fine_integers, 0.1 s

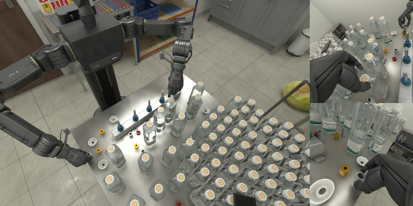R 466 -340 42, -9 34 -94, 96 26 0, 8, tips 13 25 104, 13 53 105, 5 37 60, -8 33 54, -18 33 49. L 524 120 249, -10 -10 -99, -75 67 1, 21, tips 13 -16 105, 13 -63 106, 5 -36 62, -8 -34 55, -18 -33 50. Base. Camera 831 -242 823, -43 38 -82, 64 77 3
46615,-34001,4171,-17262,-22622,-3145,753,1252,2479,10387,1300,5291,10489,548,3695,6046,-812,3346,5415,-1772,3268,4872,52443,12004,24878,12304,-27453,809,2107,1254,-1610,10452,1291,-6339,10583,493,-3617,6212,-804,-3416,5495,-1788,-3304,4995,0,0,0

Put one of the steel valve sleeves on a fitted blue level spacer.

46320,-30912,8676,-17263,-22629,-3151,0,1390,3863,9946,1500,3991,10089,548,3695,5746,-814,3348,5220,-1672,3268,4672,52403,11999,24903,12304,-27452,816,2129,1239,-1623,10452,1287,-6320,10580,481,-3628,6184,-804,-3420,5420,-1740,-3309,4949,2,-16,-3
